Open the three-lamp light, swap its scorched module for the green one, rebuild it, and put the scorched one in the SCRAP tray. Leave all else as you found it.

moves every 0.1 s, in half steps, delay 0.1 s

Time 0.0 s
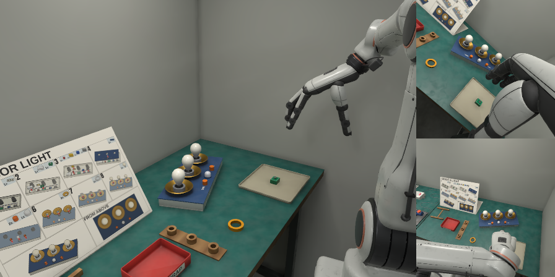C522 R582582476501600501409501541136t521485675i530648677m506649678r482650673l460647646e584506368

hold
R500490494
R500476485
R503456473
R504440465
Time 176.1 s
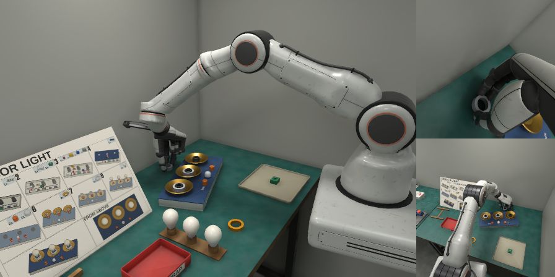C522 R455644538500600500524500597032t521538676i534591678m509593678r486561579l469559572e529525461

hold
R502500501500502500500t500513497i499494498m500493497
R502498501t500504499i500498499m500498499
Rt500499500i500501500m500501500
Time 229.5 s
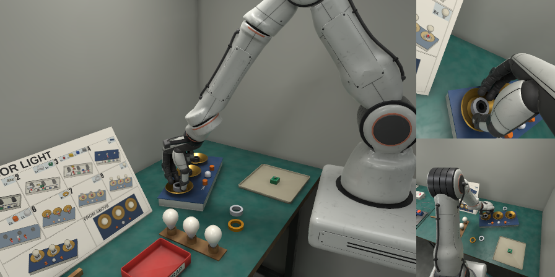C522 R472634484500600500446500584040t521532677i534593677m508595677r485561580l469559572e553486439

R502498501500572500500t500499500i500505501m501504501r500498509l501498508
R504500502500590500500t500502500r500499505l501499505
R503500499499598497500i500502500m501501500r500500503
R503502499499598497500i500503500r500500503l500500502
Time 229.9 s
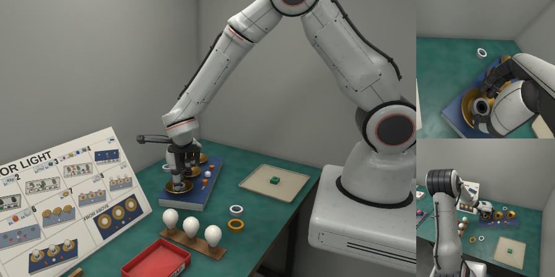C522 R472633485499600500503500600046t521531676i534598678m509600678r486557589l469556580e546491435

R503502499499596497500r500500503l500500502
R504500500499596497500r500500503l500500502
R504500500498598499500r500500503l501500502
R504500500498598499500t500501500l501499502
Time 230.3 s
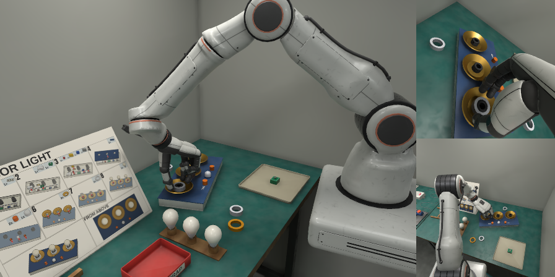C522 R472634485499600501576500565047t521532676i534601678m509600678r486557593l469556583e531507439

R502500501498598499500t501506500i500498500m500498500r500500499l501500500
R502500501498598499500t501511498i499495499m500495499r500500496l501500496
R504500502497598501500t500499500i500499500m500501500r500500501l500500501
R504500500497598501500r500500502
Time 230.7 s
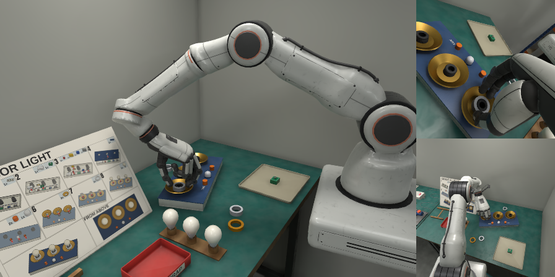C522 R473634485500600501600500504037t522539675i533598677m509597677r486557591l470556581e526518446

R504498500497598501500t499493502m500503501
R504498500497598501500t500500501i500498501m500498501
R504498500497598501500t500505500i500496500m500496500
R504498502498592504500t500507500i500495500m500495500
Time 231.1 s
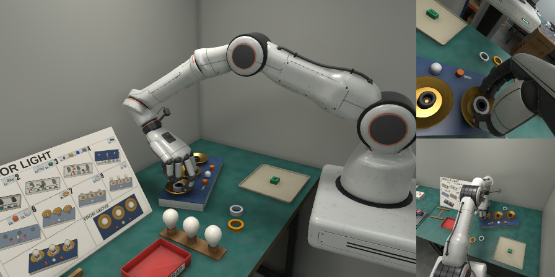C522 R473634485501600501576500435043t521534677i534598678m509599678r486557594l470556585e527526458

R502500501498558504500t500506500i500494500m500495500
R503502499t501500500i500495500m500495500
R503504499i500495500m500499500
R503502499499500502500t501507498i500498499m500498499
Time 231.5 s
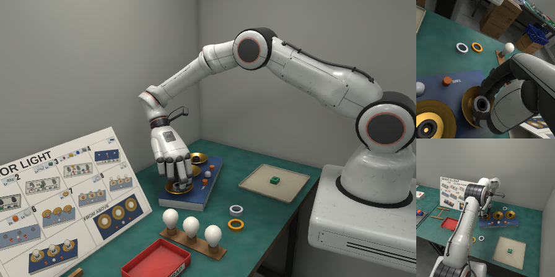C522 R473634485501600500549500413036t521536677i534592678m509593678r486557594l470556585e531523463

R502502501t501516497i499496499m499496498r500501497l501500497
Rt502522495i499493498m499493497r500500496l501501496
R502500501500494500500t502522494i499491497m499492497r500500496
R502502501500458500500t502521495r500500496l501501496
